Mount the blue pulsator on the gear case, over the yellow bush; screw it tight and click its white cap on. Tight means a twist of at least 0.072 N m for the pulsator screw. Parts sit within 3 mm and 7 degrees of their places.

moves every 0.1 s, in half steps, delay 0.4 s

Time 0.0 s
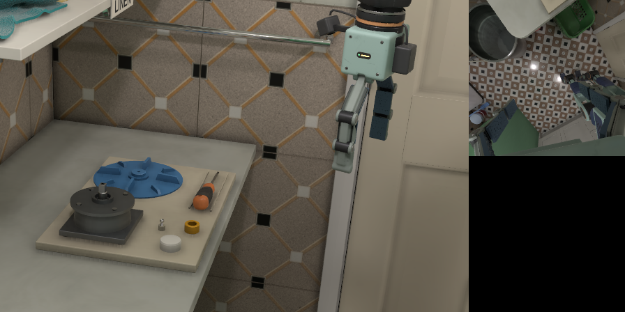C523 R551601503500600500547500588138e629507535

hold
B504501500
B513504500
B526507500
B539510500
B548513500
B556515500
B559516500
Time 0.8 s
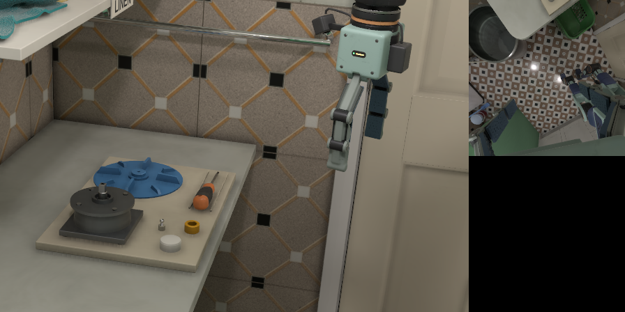C523 R548600503500600500547500588138e627507536

B559516500
B556515500
B550514501
B541511501
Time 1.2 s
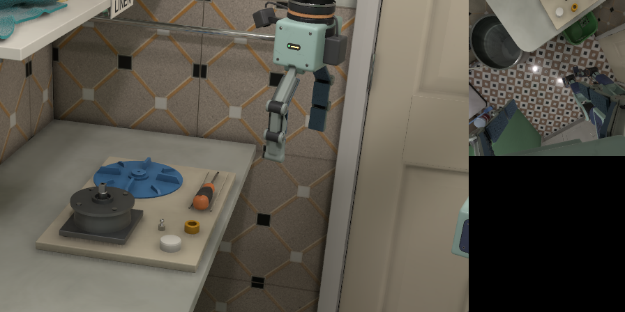C523 R526601509500600500547500588138e607507541

B531508500
B518505500
hold
hold
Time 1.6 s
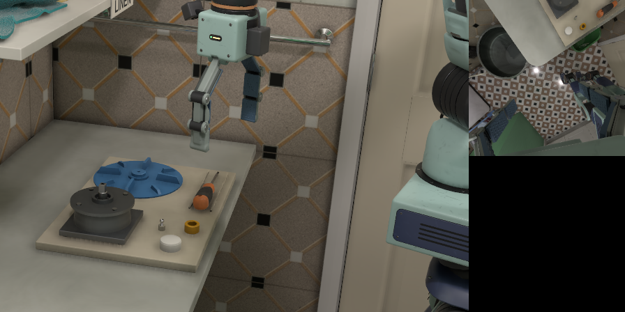C523 R501601514500600500547500588138e582507547

hold
hold
hold
hold
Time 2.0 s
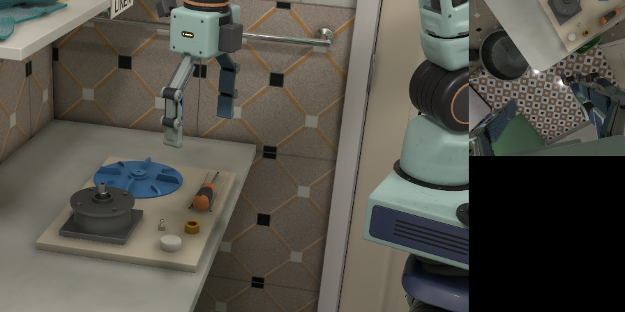C523 R495601516500600500547500588138e572507549

R501514518500498502460
R500530538502498504460
R501546560502496506460
R500558574502494506460
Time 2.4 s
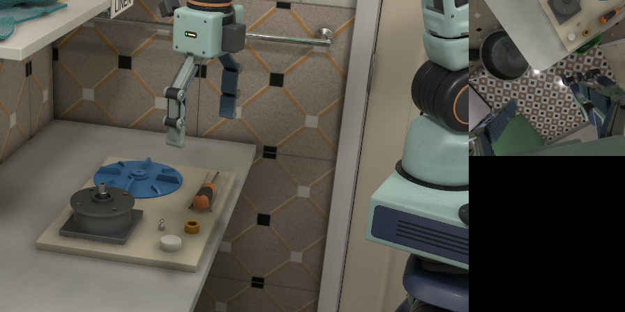C523 R495601516500600500547500588138e573507549

R501564584504494506460
R501566586504494508460
R501566584504494508467
R503566584504494508500
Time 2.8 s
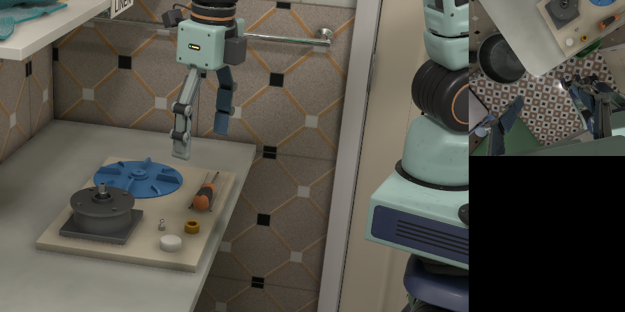C523 R495608525497600501545500589106e575507550

R501566582504494508500
R501566584505492510500
R501564584505492510500
R503564584502494508500
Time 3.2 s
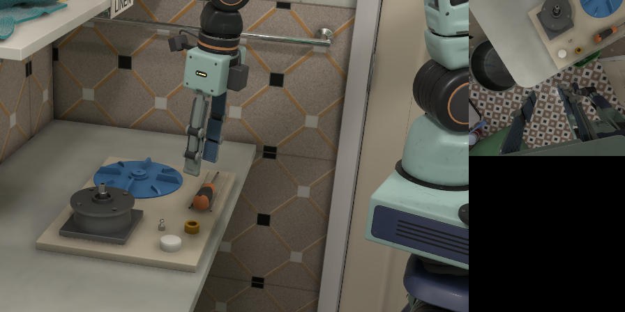C523 R495623544492600504541500591051e574507553

R501564584502494508500
R501564584504494508500
R501564584504494508500
R501566582504494508500
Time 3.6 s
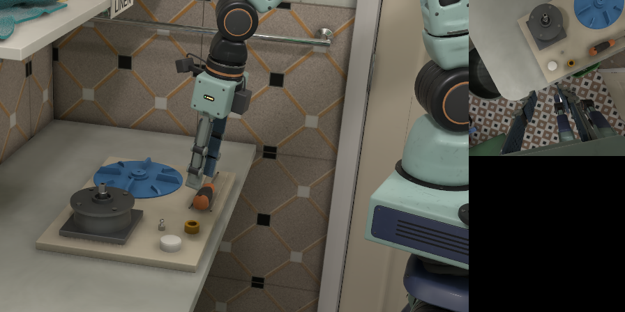C523 R495638562485599506535500594052e570508556

R498568574502496508500
R496564562502496508500
R494552540
R495536518
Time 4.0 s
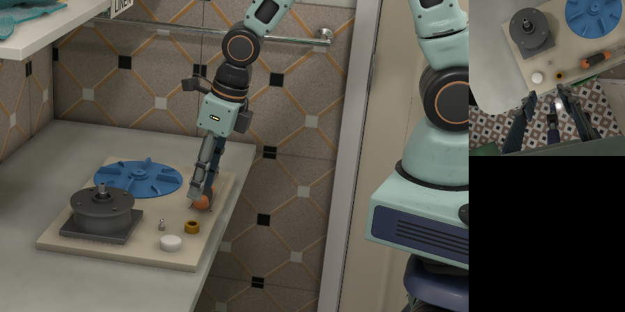C523 R495652581479598507531500595052e560512564

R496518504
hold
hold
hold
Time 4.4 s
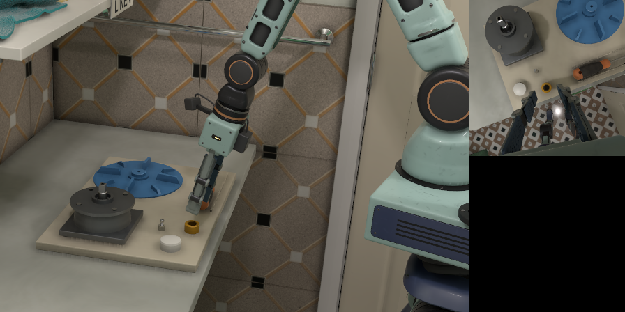C523 R494665593475597507528500596052e550519576

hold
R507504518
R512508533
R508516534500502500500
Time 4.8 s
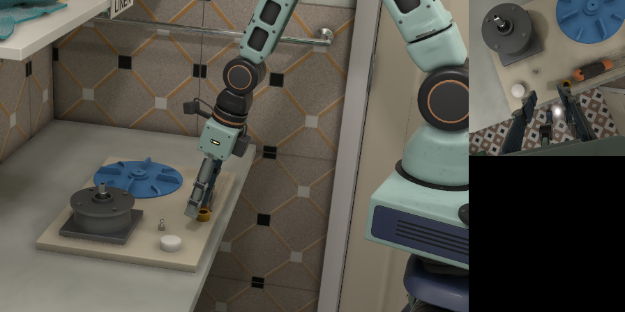C523 R494667593475597507528500596052e548520576

R501524524
R495528512
R492528506
R496522502
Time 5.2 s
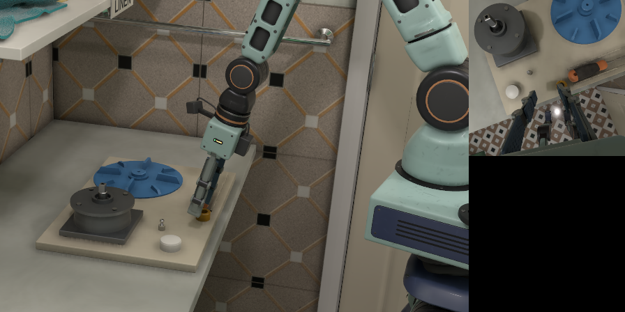C523 R495668596475597507529500596052e549521579

R496514500
R496512498498500500460
R496512496498500500460
R498512496498498502460
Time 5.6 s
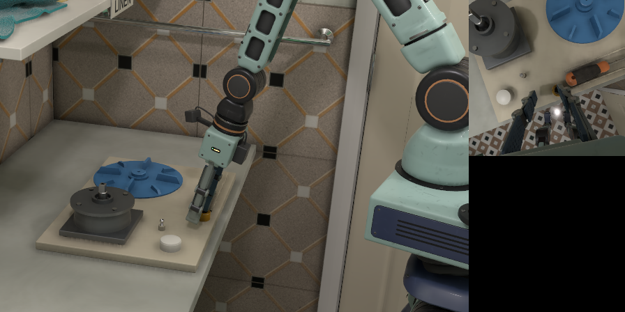C523 R495673600476597508530500596052e545525583

R498514494496498502460
R500510498496500500471
hold
hold
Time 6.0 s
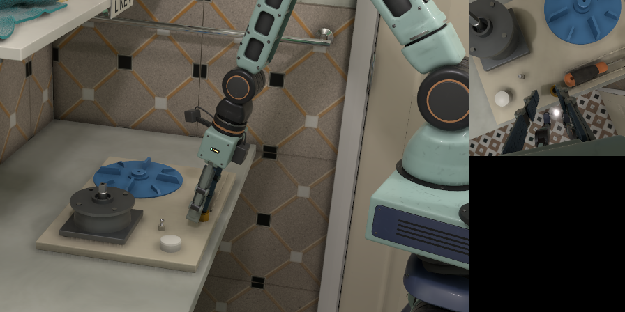C523 R494673601475596509530498595036e543525582

hold
hold
hold
R500492500
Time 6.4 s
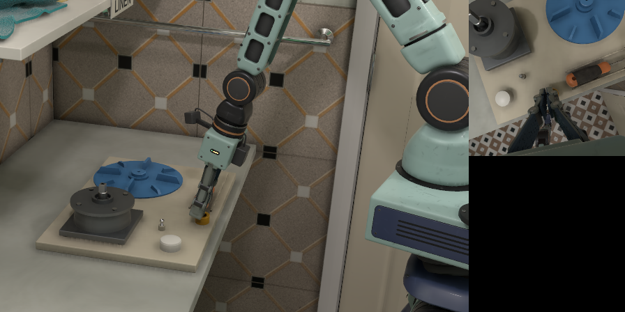C523 R494674600475596508530500596000e544526583

R500478500500504500540
R504470502500518500540
R510474501500534500540
R514480503500546500540
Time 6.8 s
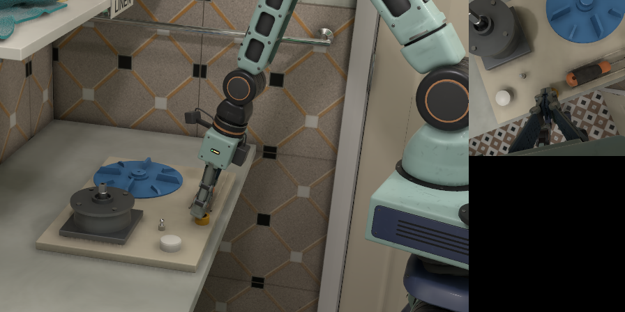C523 R494674600475597507530500596000e544526584

R514484505502550498530
R512488503502542498500
R506492502500526500500
R504496502500512500500
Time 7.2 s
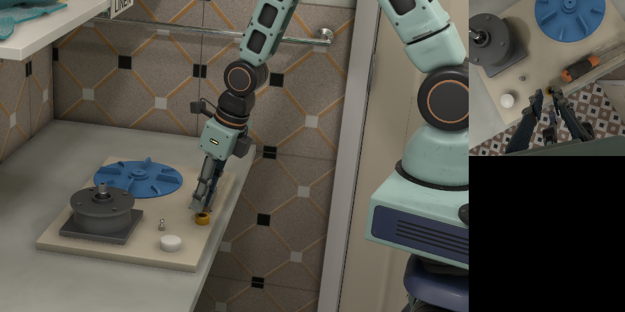C523 R496669600477597511546501589029e546522578

hold
hold
R500502500
hold
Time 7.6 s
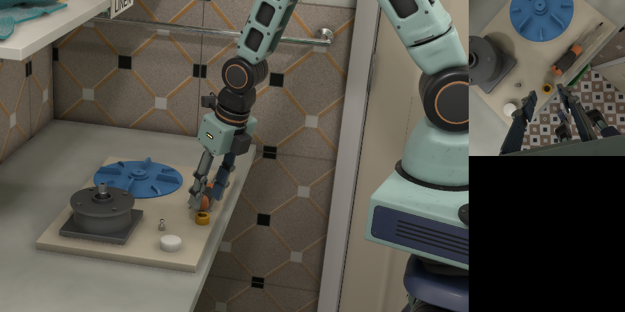C523 R498666601481597517568500573052e545521567

hold
hold
R496518502
R492534504
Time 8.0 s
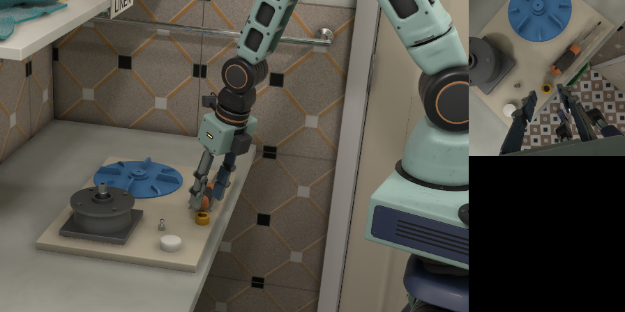C523 R498666601481597518568500573052e545521566

R490538507
R494532504
R496522502
R496514502
hold
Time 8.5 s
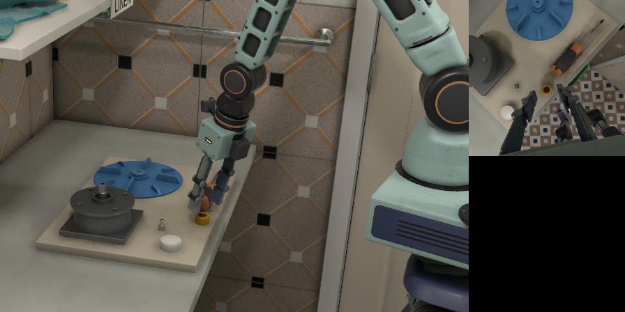C523 R497670601481597518568500573052e542523568

hold
hold
R500500500500500500460
R500500500500500500460
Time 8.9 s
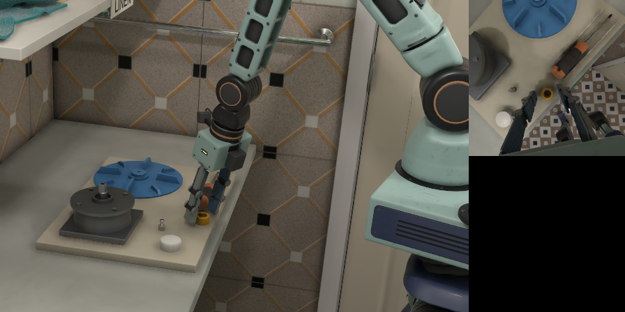C523 R496675602481597518568500573052e538527570

R500500500500500500460
R500500500500500500460
R500500500500500500469
hold
